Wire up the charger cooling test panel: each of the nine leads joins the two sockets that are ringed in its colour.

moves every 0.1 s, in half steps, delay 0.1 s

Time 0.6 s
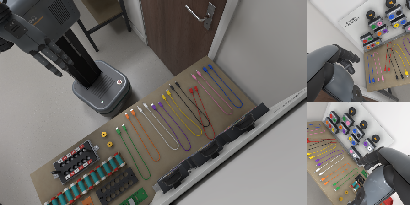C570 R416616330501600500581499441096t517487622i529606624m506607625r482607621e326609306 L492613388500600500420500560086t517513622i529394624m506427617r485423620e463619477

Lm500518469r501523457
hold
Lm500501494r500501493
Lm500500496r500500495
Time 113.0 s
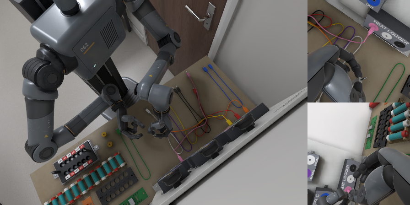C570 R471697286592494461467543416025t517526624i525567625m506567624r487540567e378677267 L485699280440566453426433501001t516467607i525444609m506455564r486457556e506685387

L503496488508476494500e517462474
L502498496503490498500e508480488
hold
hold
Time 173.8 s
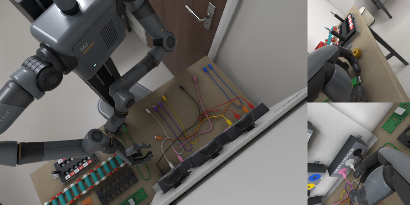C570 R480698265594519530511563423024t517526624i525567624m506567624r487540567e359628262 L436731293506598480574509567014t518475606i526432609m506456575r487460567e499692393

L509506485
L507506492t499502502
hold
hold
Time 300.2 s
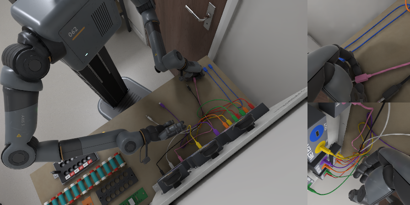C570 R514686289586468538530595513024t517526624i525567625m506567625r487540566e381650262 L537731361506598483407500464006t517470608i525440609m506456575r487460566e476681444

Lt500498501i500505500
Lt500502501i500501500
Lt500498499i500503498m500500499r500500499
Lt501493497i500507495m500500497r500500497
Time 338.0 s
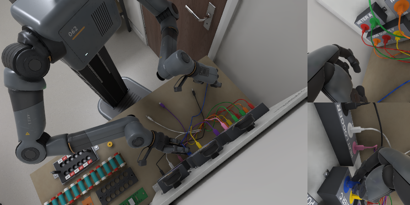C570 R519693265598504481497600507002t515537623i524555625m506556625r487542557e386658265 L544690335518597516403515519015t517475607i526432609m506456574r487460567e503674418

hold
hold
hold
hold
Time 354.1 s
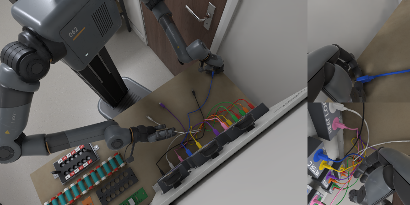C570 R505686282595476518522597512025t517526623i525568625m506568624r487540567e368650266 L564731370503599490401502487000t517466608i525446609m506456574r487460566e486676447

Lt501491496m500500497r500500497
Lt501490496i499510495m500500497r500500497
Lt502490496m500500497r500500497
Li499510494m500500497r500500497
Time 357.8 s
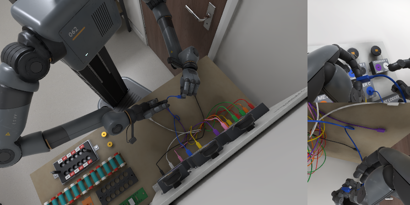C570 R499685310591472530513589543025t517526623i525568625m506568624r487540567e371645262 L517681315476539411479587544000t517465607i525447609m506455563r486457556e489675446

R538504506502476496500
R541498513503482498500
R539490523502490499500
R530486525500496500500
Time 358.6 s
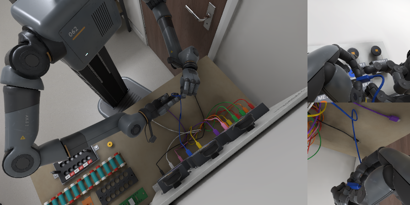C570 R511683317584469545507588547025t517526623i525568625m506568624r487540567e391641256 L517681315476539411478587545000t517465607i525447609m506455563r486457556e489675446

R501498502
Ri500499500
hold
Rm500499500
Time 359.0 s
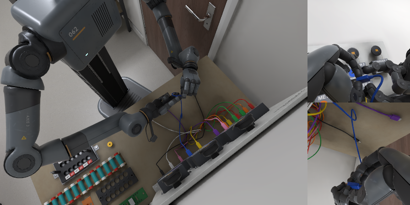C570 R512682317584469545507588547025t517526623i525568625m506567624r487540567e391641255 L517681315476539411479587545000t517465607i525447609m506455563r486457556e489675446

Rm500499501
hold
hold
hold
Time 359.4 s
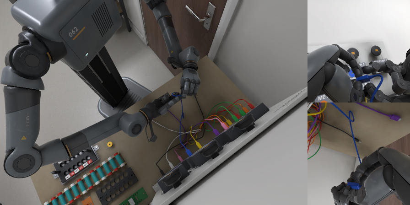C570 R512682317584469545507588547024t517526623i525567625m506567625r487540567e391641256 L517681315476540411479587545000t517465607i525447609m506455563r486457556e489675446

hold
hold
hold
Rm500501499
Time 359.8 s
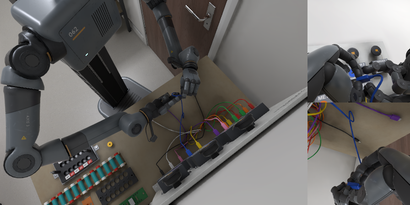C570 R512682317584469545507588547024t517526623i525567625m506566625r487540567e391641255 L517681315476540411479587545000t517465607i525447609m506455563r486457556e489675446

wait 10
Rm500500501
hold
hold
hold
Lt504489495i499511493
hold
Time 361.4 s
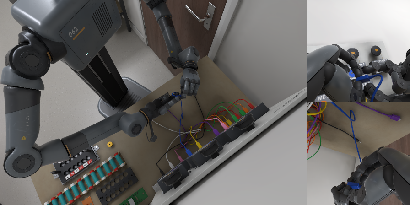C570 R512682317584469545507588547024t517526623i525567625m506567625r487540567e391641255 L517681315476540411479587545000t517465607i525447609m506455563r486457556e489675446

hold
Rt500502500i500497500m500496499
Rt500504500i500495500m500494499
R501498502
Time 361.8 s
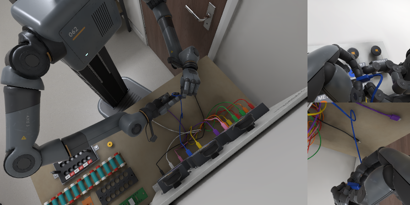C570 R512682317584469545507588547022t517527623i525566625m506565625r487540567e391641255 L517681315476540411479587545000t517465607i525447609m506455563r486457556e489675446

Rt500504500i499494500m500495500
Rt500503501i499494500m500496501
Rt500503500i499494499m500496500
Rt500504500i499493499m500495500
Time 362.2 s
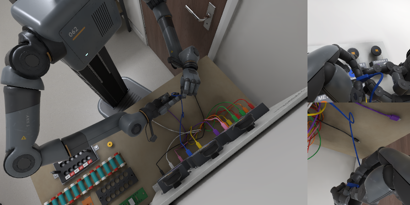C570 R512682317584469545507588547012t517531624i525561625m506559625r487540567e391641255 L517681315476540411479587545000t517465607i525447609m506455563r486457556e489675446

Rt500506500i499494500m500494500
Rt499500500m500495500
Ri499494500m500494500
Ri499492499m500500499
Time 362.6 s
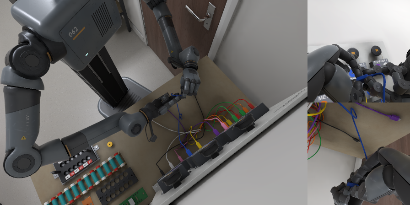C570 R512682317584469544507588547006t517532624i524556626m506554625r487540567e391641255 L517681315476540411479587545000t517465607i525447609m506455563r486457556e489675446

Rt500503499m500498499
Rt502520494i499490495m500491495r500500498
Rt504534485i499483491m500484491r500500497
Rt506544476i498477487m500480487r500500497
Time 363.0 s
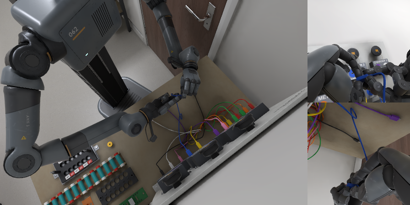C570 R512683317584470544507588547002t517533624i524554626m506552624r487540566e391641256 L517681315476539411479587545000t517465607i525446609m506455563r486457556e489675446

Rt507542477i498476488r500500497
Rr500500497
Rt507540478m500479487r500500497
Rt507540478i498475488r500500497
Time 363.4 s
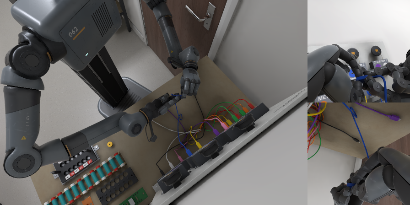C570 R512683317584470545507588547000t516536623i524554625m506552625r487540562e391641255 L517681315476540411479587545000t516465607i525446610m506455563r486457556e489675446

Rm500478487r500500497
hold
Rt507541477i498474487r500501498 Lt505490496i499512492
hold
Lt504493497i499509494
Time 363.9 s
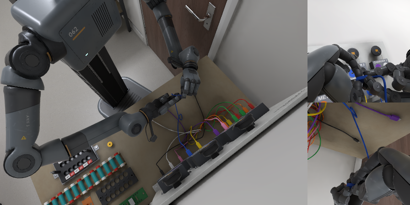C570 R512683317584470545507588547000t516536623i524554626m506553625r487540558e391641255 L517681315476540411479587545000t516465607i525446610m506455563r486457556e489675446

Rr500501499 Lt502497499i500503498
Lt500501500i500499500
R503496500 Lt500502500i500499500
Lt500503500i500499499
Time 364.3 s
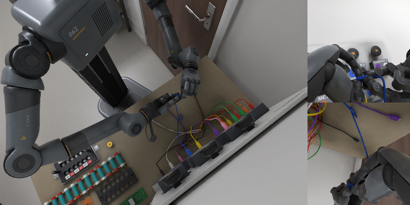C570 R512682317584470545507588547000t516537623i524554626m506553626r487542557e391641255 L517681315476540411479587545000t516465607i525445610m506455563r486457556e489675446

Rm500476485r500501499 Lt500504501i500498500
R501498502 Lt501508502i501494499m500501502r500501502
Lt501515503i501488499m500501505r500502505
Lt501517504i501490499m500500506r500503506
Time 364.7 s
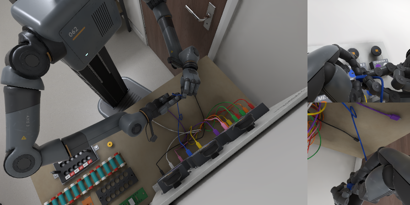C570 R512682318584469545507588547000t516538623i524554626m506554626r486543556e391641255 L517681315476539411479587545001t516465605i525441610m506455564r486457557e489675446

Lt502517503i501496500m500500506r500502507
Lt502515502m500500506r500501505
L497508502t502514502m500501505r500500504
R506492498 L499506508t502513503
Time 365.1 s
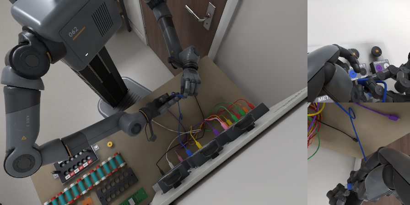C570 R511683318584470545507588547000t518542622i524555626m506554627r486543556e391641256 L518680315476539411479587544013t517474606i526433609m506456571r487460565e489675446

L502498522m500500502
L506494536t502512502
L507486535t500502500
Rt504530484i498477490m500478487 L505488526t499491499
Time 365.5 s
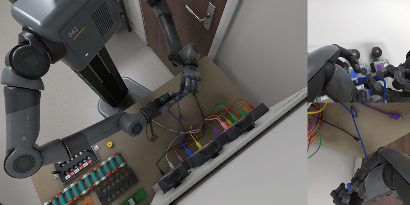C570 R512682318584469545507588547000t518542622i524553626m506554627r486543556e392641255 L518680319476540411479587545024t519485609i526433609m506456575r487460566e489673449

Rt503525488i498480492m500480489 L503492513t499489499
hold
Rt502528487i498481492 Lt500496499
hold
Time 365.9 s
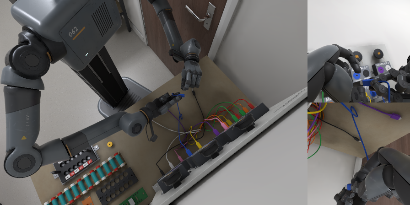C570 R512682318584469545507588547000t519540623i524551625m506552626r486543556e392641256 L519678322476540411479587545015t518476608i526433609m506456575r487460566e489672452

R500500500497500500500 Lt499499500
R501502492490500500500 L501498504500494500500
R503504478480500498500 L499496508502486499500
R505508458461502495500 L495494507503474495500
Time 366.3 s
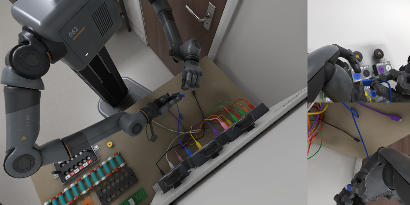C570 R512682317584471545507589544000t519539623i524549625m506551626r486543556e392640255 L519678323477540411478587544013t517474607i526433609m506456575r487460566e488672453

R507512444444504493500 L492494499508466491500
R506512437435506493500t503532484i499482491m500480488 L486494476516462482500
R504512438433506492500t504536481i498480490m500478487e493480495 L480496452527460476500
R494510451430506492500t505539478i498478489m500477485e486490498 L476498435537462473500
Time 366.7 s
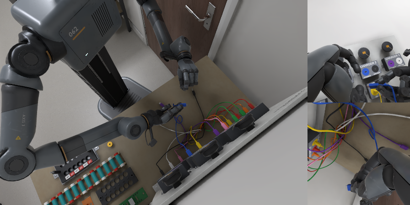C570 R514685306584485552513599508000t519539623i524549624m506551626r486543556e391634253 L519677321501546411474586544013t517474608i526433609m506456575r487460566e474678453

R481506469428506493500t505541476i498477488m500476484e481500502 L473498430546468474500
R467502488428506493500 L471490441554478488500
R458500502431504493500 L471488457560486501500e640474438
R462498507438504493500 L475492469567494511500e637464412
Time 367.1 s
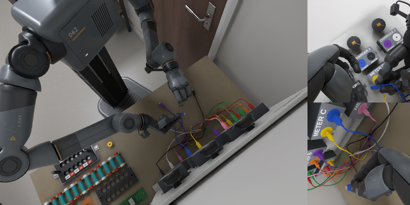C570 R510687298586508550518588455000t519539623i524548624m506551627r486543556e388633253 L514677308529569434474572564013t517474608i526433609m506456575r487460567e478682440

R469500506449504494500 L473494473569498517500e609464386
R480500503469504496500 L474502477561500516500e573470389
R488500502486502498500 L479510481548500513500e542478408
R496502501496500498500t505540477m500477484 L493516488527500509500
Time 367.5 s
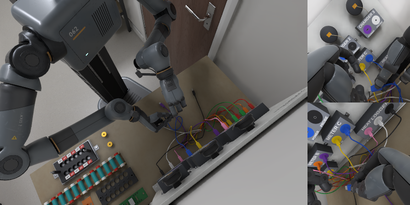C570 R503688299588522541519564426000t518539623i524549624m506551627r486543556e386635254 L507677303522594474468532589013t517474608i526433609m506456575r487460567e501675419

Rt503534483i498481491m500480487 L502516496511500504500
Rt503531485i499483492m500481488 L504512502
hold
hold
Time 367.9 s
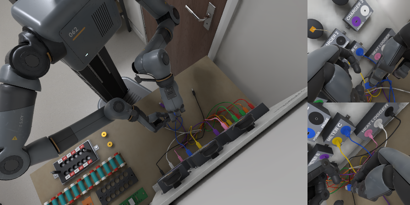C570 R503688299589522541519563424000t518539624i524548624m506551627r486543556e386635254 L506680302518597487467519592013t517474608i526433609m506456575r487460567e504674412

hold
L503506500
L506514501
L510524500
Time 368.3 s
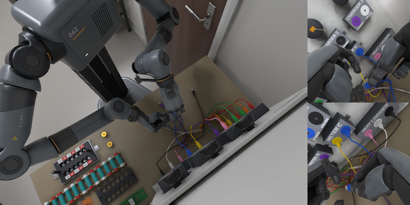C570 R503688299589522541519563425000t518539624i524548624m506551627r486543556e386635254 L507680301518597486467519592013t517474608i526433609m506456575r487460567e504674413

L512532498
L509530498
L506524498
L504516499
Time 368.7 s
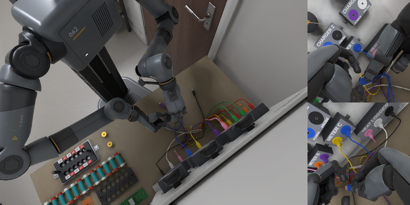C570 R503688299589522541519563425000t518539624i524548624m506551627r486543556e386635254 L509686301518597487467519592013t517474608i526433609m506456575r487460567e503675415

L503510500
hold
hold
hold
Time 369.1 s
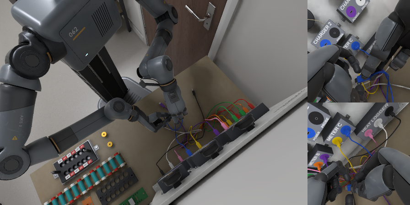C570 R503688299589522541519563425000t518539624i524548624m506551627r486543556e386635254 L509689301518597486467519592013t517474608i526433609m506456575r487460567e502675415

Lt500496500i499505500
hold
Li499505500
Lt500498500i499505500
Li499505500
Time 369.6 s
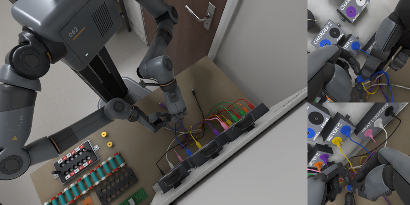C570 R503688299589522541519563425000t518539624i524548624m506551627r486543556e386635254 L509689301518597486467519592006t517470608i525439609m506456575r487460567e502675415

Lt500498500i499505500
Lt500498500
Lt500496500i500500499
Lt501499499i500503498
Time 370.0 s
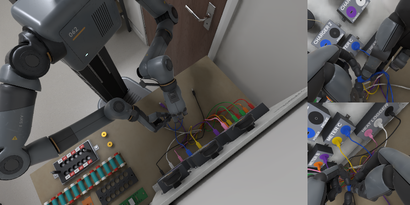C570 R503688299589522541519563425000t518539624i524548624m506551627r486543556e386635254 L509689301518597486467519592003t517468608i525442610m506456575r487460567e502675415

Lt501495497i499507496m500500497r500500498
Lt501492496i499511494r500500497
Lt501491496m500500497
Lt502490496i499511494m500500497r500500497
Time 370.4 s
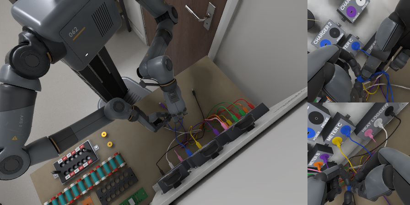C570 R503688299589522541520563425000t518539624i524548624m506551627r486543556e386635254 L509689301518597486467519592001t517467607i525444609m506456572r487460564e502675415

Rt504535482i498481491m500479487 Lm500500497r500500497
Rt503531485i499484492m500481488 Lm500500497r500500497
Rt504535482i499482491m500479487 Lm500500497r500500497
Rm500480487
